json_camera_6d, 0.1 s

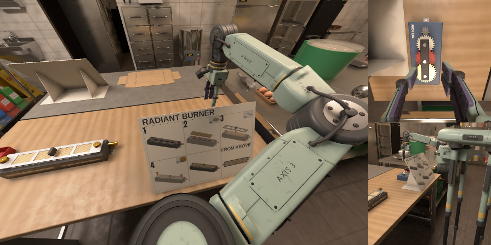R 127 -111 580, -1 70 71, -22 -70 69, 50. Base. Camera 530, 0 -70 -71
{"arm": {"position": [0.127, -0.111, 0.580], "rotation": [-0.976, 0.145, -0.161, -0.216, -0.695, 0.686], "gripper": 0.050}, "base": [0.000, 0.000, 0.000]}

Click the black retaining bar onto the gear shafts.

{"arm": {"position": [0.122, -0.148, 0.576], "rotation": [-0.976, 0.146, -0.161, -0.217, -0.694, 0.687], "gripper": 0.050}, "base": [0.000, 0.000, 0.000]}
